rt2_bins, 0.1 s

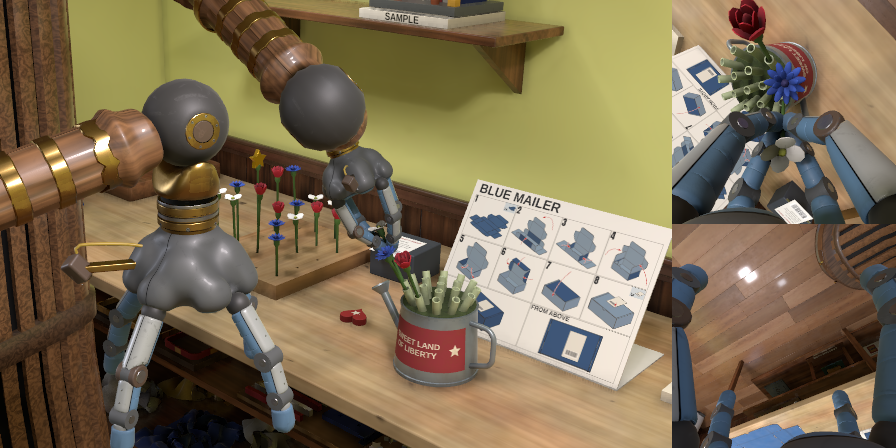R 497 -234 327, 0 0 -100, 0 100 0, 195, tips 0 -110 179, 109 0 179, 0 109 179, -109 0 179. L 371 473 232, 42 11 -90, -26 -94 -24, 1, tips 0 9 178, 10 -1 179, 0 -11 178, -9 0 179. Camera 1037 -911 816, -46 82 -34, 87 49 2

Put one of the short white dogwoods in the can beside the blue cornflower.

0 128 128 128 128 128 128 0 128 128 128 128 128 128 128 128 128 128 128 128 129 128 125 128 127 128 255 128 128 128 128 128 128 128 128 128 128 128 128
